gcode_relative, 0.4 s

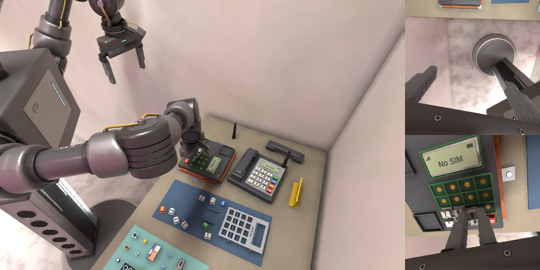R 559 -54 65, 5 21 -98, -60 -77 -19, 16. L 375 71 394, 0 0 -100, -76 -65 0, 110. Base. Camera 495 -614 754, 12 69 -71, 98 -19 -1

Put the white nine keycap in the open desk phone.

T1 G91 G1 X0.0 Y-0.9 Z-6.0 A0.0 B0.0 C0.0 S14.3
